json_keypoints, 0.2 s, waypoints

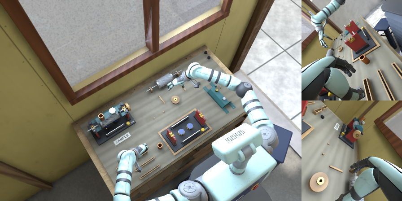R 644 -109 136, 8 0 -100, 43 90 3, 79, tips 13 -6 104, 20 85 105, 5 85 105. L 414 290 133, 0 0 -100, -36 93 -1, 43, tips 13 -11 104, 21 -67 105, 5 -67 105. Base. Camera 45 435 1609, 37 -22 -90, -55 -83 -3
{"right": {"points": [634.5, -109.3, 255.5, 622.0, -153.7, 134.2, 665.0, -64.7, 137.5], "thumb": [12.8, -6.4, 104.4], "index": [20.1, 85.4, 105.4], "middle": [5.4, 84.8, 105.3]}, "left": {"points": [413.7, 291.0, 252.7, 402.7, 319.8, 132.5, 425.5, 261.1, 132.8], "thumb": [12.7, -11.3, 104.4], "index": [20.5, -66.7, 105.4], "middle": [5.2, -67.2, 105.2]}, "base": [0.0, 0.0, 0.000]}

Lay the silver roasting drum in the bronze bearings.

{"right": {"points": [658.1, -109.8, 254.3, 641.6, -147.1, 130.9, 705.7, -71.2, 139.7], "thumb": [12.8, -7.3, 104.9], "index": [20.0, 85.3, 105.5], "middle": [5.4, 85.3, 105.3]}, "left": {"points": [413.9, 291.3, 252.2, 402.9, 320.1, 132.0, 425.8, 261.2, 132.4], "thumb": [12.8, -10.8, 104.4], "index": [20.5, -66.9, 105.4], "middle": [5.1, -66.7, 105.1]}, "base": [-0.1, -0.2, 0.000]}
